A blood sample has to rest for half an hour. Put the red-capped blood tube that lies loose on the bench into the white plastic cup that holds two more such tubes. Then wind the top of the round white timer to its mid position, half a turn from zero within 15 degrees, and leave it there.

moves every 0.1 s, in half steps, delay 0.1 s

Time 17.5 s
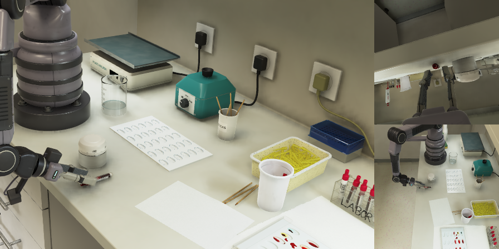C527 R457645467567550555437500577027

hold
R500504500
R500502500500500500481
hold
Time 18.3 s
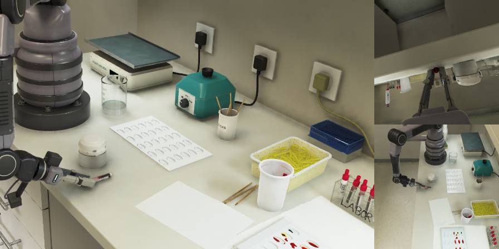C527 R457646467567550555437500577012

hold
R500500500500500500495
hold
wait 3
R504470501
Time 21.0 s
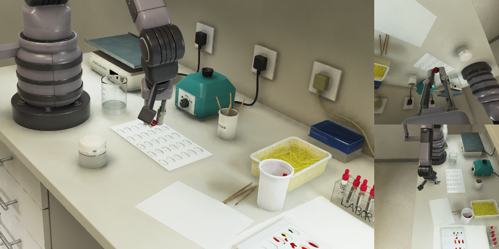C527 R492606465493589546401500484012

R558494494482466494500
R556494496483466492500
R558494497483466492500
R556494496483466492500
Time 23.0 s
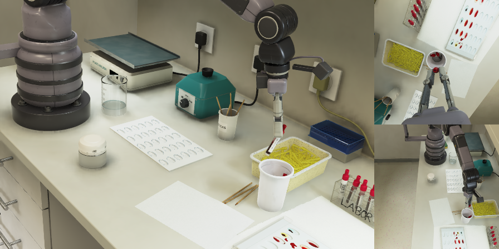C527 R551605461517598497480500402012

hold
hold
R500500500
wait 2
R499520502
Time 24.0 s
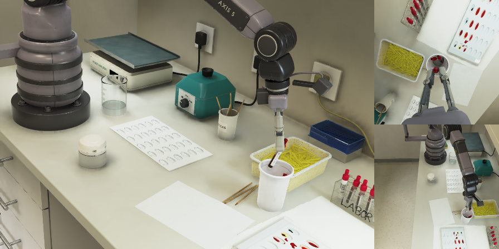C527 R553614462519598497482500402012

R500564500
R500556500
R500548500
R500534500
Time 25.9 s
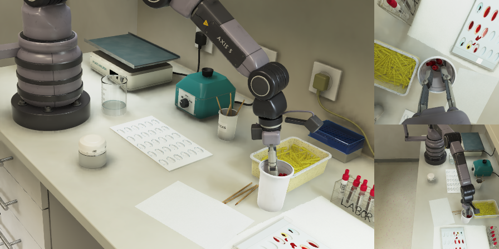C527 R553630462519598496482500402018

R482404507502500504507
R456414514502500507500
R426438524501500508514
R406470531501500508500
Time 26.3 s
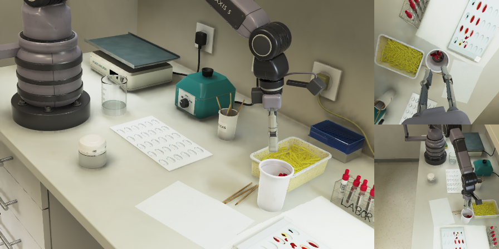C527 R548611463516599497482500402025

R399498533503500510513
R395510535503500510500
R394512537503500510514
R394512537503500510500
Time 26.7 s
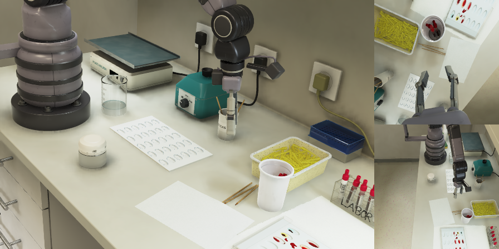C527 R527608470510599498482500402042

R392512535503500510514
R392512535501500508500
R395512535501500508515
R396512536502500507500
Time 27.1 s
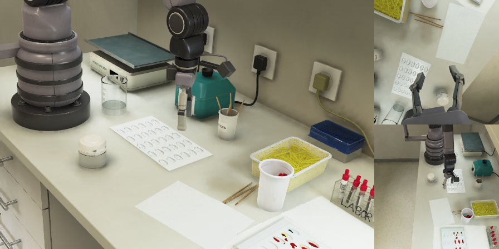C527 R503611477504600499482500402060

R395512535504500505514
R396514533500500503500
R398520535499500502508
R402536533
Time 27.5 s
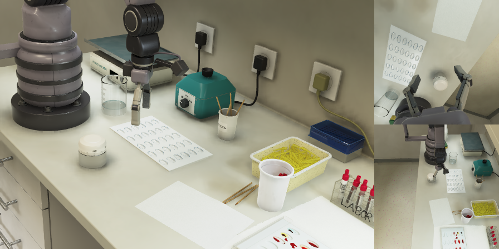C527 R481614484501600500482500402078

R408548530
R429552523
R448552518
R467542513
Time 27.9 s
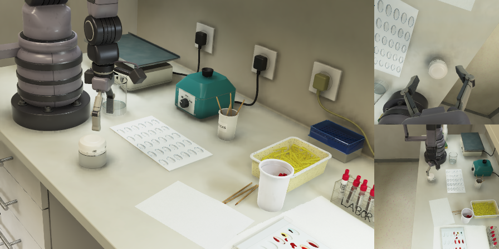C527 R462623490500600500482500402080

R481528508
R492514501
R497504500
hold
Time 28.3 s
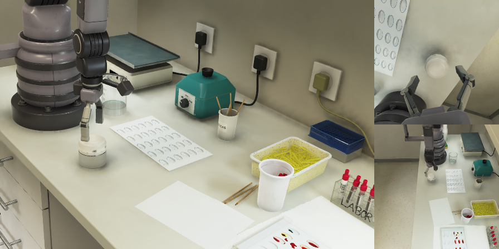C527 R456630492500600500482500402080

hold
hold
R500514500502500501497
R500528500
R500532500500500500494
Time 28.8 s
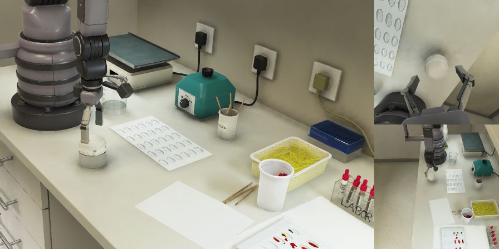C527 R456632492500600501482501402078

R498530499500500500495
R498522499
R500516500
R500510500
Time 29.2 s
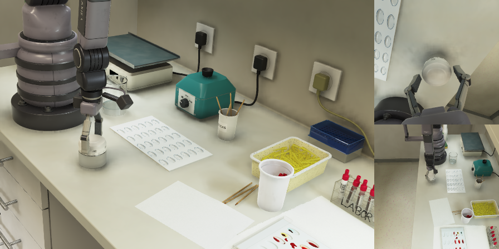C527 R456637492499600501482501402072

R500506500
hold
hold
R500500500498500499480
hold
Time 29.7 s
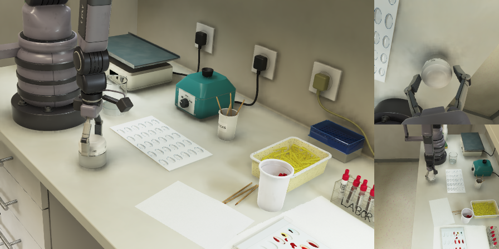C527 R456638492499600501482501402072

hold
hold
hold
hold
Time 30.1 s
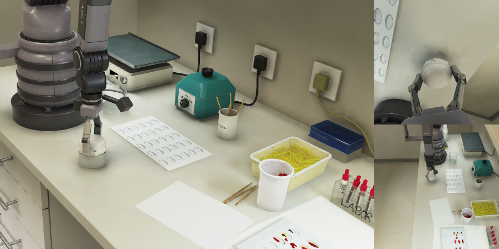C527 R456638492500600500482500402061

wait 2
R500504500
R500508500502504501500
R500508500502526501500
R500508500500552500500
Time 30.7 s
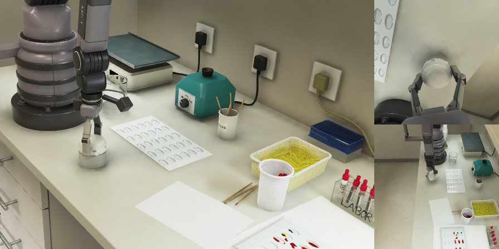C527 R456638492500600500481500402061

R500508500501578498500
R500508500501596498500
R500508500500606500500
R500508500500606500500
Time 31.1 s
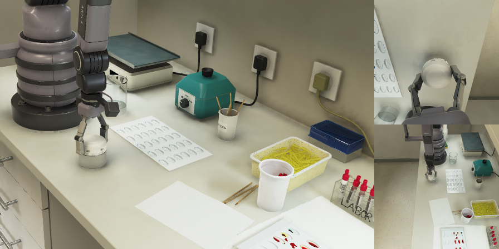C527 R456638492500600500434500425061

R500508500501606498500
R500508500501606498500
R500508500501606498500
R500508500501606498500
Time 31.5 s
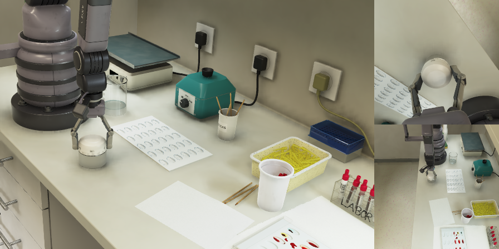C527 R456638492500600500400500493061

R500508500500606500500
R500508500500608500500
R500508500500606500500
R500508500500606500500
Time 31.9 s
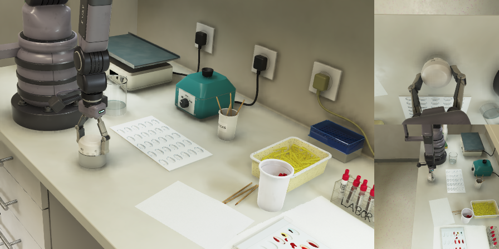C527 R456639492500600500424499565061

R500508500500606500500
R500508500500602500500
R499508502500586500500
R499508502500564500500
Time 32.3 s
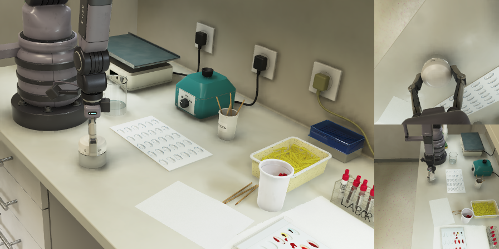C527 R457639492500600501490499600061

R499508502500536500500
hold
hold
R500500500
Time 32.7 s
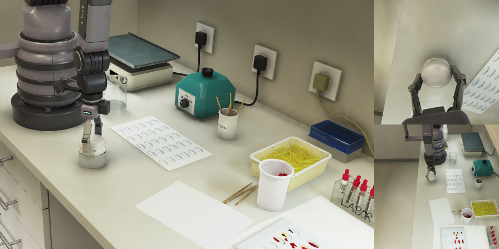C527 R457639492500600500520500598061

hold
hold
hold
R500500500
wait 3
R500500500500500500510
R500500500500500500509
hold
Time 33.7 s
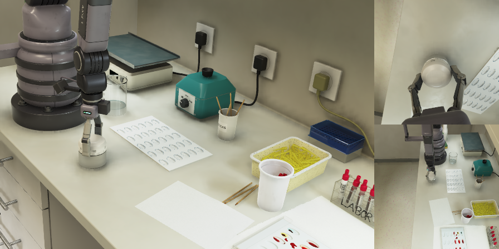C527 R456638492500600501520499598063

hold
R500500500500500500513
R500488500
R500468500500500500520
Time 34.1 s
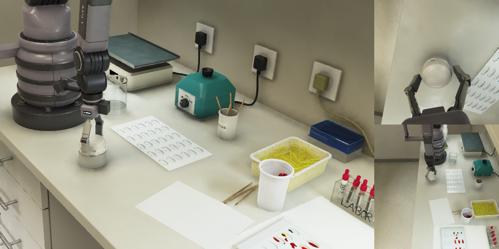C527 R456638492500600501520499598074

R500440500
R500414500
R498408499
R498420499
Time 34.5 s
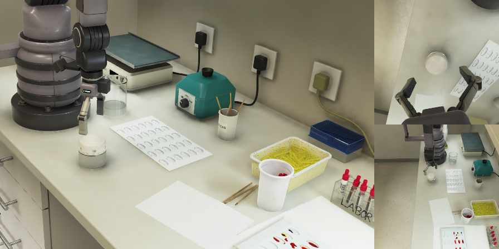C527 R456624492500600500520500598092

R500448500
R500480500
R500496500
hold
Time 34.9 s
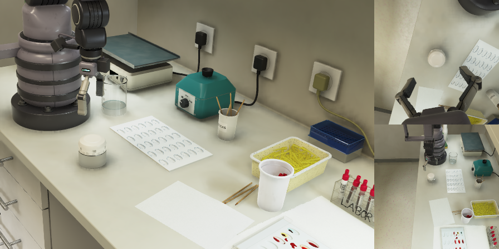C527 R456615492500600501520499598092

hold
hold
hold
hold
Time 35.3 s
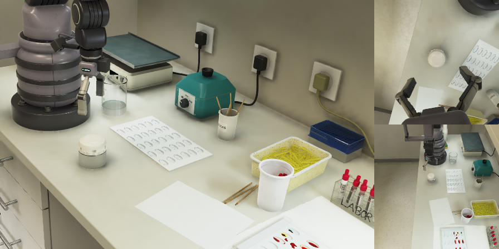C527 R456614492500600501520499598092

hold
hold
hold
hold
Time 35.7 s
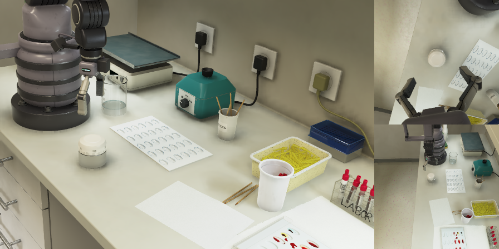C527 R456614492500600501520499598092

done
